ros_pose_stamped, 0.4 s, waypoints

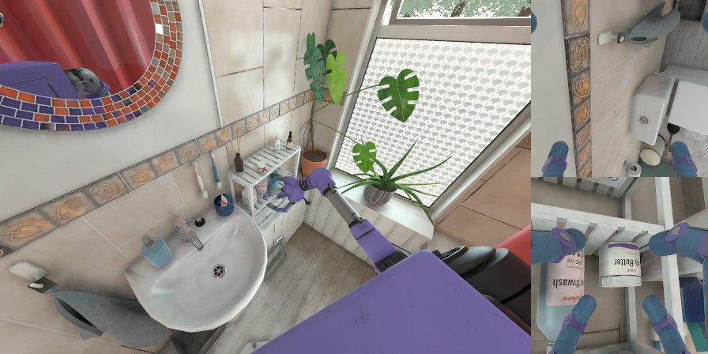R 643 -319 283, 48 58 -66, -22 80 55, 91, tips 0 -58 178, 52 0 178, 0 52 178, -52 0 178. L 351 371 754, 41 15 -90, -22 -94 -26, 195, tips 0 110 179, 110 0 179, 0 -110 179, -110 0 179. Head -24 41. Camera 97 -34 962, 68 -31 -66, -41 -91 0
right_pose: {position: {x: 0.6429, y: -0.3191, z: 0.2827}, orientation: {x: -0.026, y: 0.910, z: 0.311, w: 0.271}}
right_gripper: {position: 0.0905}
right_thumb: {thumb_x: 0.0000, thumb_y: -0.0579, thumb_z: 0.1779}
right_index: {index_x: 0.0522, index_y: 0.0000, index_z: 0.1777}
right_middle: {middle_x: 0.0000, middle_y: 0.0522, middle_z: 0.1776}
right_ring: {ring_x: -0.0522, ring_y: 0.0000, ring_z: 0.1777}
left_pose: {position: {x: 0.3510, y: 0.3715, z: 0.7545}, orientation: {x: -0.965, y: 0.135, z: -0.197, w: 0.105}}
left_gripper: {position: 0.1954}
left_thumb: {thumb_x: 0.0000, thumb_y: 0.1098, thumb_z: 0.1788}
left_index: {index_x: 0.1099, index_y: 0.0000, index_z: 0.1788}
left_middle: {middle_x: 0.0000, middle_y: -0.1099, middle_z: 0.1788}
left_ring: {ring_x: -0.1099, ring_y: 0.0000, ring_z: 0.1788}
head: {pan: -0.420, tilt: 0.722}

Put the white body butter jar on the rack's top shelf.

right_pose: {position: {x: 0.6622, y: -0.2994, z: 0.2828}, orientation: {x: -0.052, y: 0.906, z: 0.321, w: 0.272}}
right_gripper: {position: 0.0787}
right_thumb: {thumb_x: 0.0000, thumb_y: -0.0487, thumb_z: 0.1787}
right_index: {index_x: 0.0473, index_y: 0.0000, index_z: 0.1792}
right_middle: {middle_x: 0.0000, middle_y: 0.0473, middle_z: 0.1792}
right_ring: {ring_x: -0.0473, ring_y: 0.0000, ring_z: 0.1792}
left_pose: {position: {x: 0.3510, y: 0.3714, z: 0.7545}, orientation: {x: -0.965, y: 0.136, z: -0.197, w: 0.105}}
head: {pan: -0.419, tilt: 0.724}
